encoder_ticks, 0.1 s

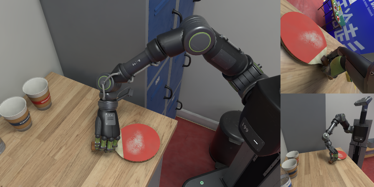R joints 139 14 -5 83 -137 54 45, 558 -157 22, 33 -1 -94, 3 100 0, 24, tips 17 33 112, 24 75 114, 7 72 115, -11 70 111, -28 71 99. Torso joints 730. Camera 585 296 758, -20 -64 -74, -95 31 -1
3629,2210,1986,2990,484,2664,2565,24,17,33,112,24,75,114,7,72,115,-11,70,111,-28,71,99,730

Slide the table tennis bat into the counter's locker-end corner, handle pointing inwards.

3609,2226,1978,2950,448,2742,2520,9,17,52,105,24,68,113,6,59,111,-11,70,111,-28,71,99,730
